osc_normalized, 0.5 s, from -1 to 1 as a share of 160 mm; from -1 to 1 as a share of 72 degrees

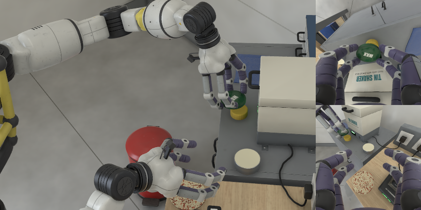R 818 102 159, 57 65 -50, 75 -66 0, 113, tips 29 -70 235, 29 69 235, -29 70 234, -29 -70 234. L 865 483 102, 34 -12 -93, 27 96 -2, 70, tips 30 48 233, 29 -47 233, -29 -43 233, -29 44 233. Camera 1012 -825 1353, -23 68 -69, 97 22 -10

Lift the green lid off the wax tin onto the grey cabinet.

[0.000, 0.001, 0.000, 0.000, 0.000, 0.000, -0.13, 0.000, 0.000, 0.000, 0.000, 0.000, 0.000, 0.000, 0.000, 0.000, 0.000, 0.000, 0.000, 0.165, 0.602, -0.237, 0.050, 0.187, 0.077, 0.46, 0.000, 0.000, 0.000, 0.000, 0.000, 0.000, 0.000, 0.000, 0.000, 0.000, 0.000, 0.000]
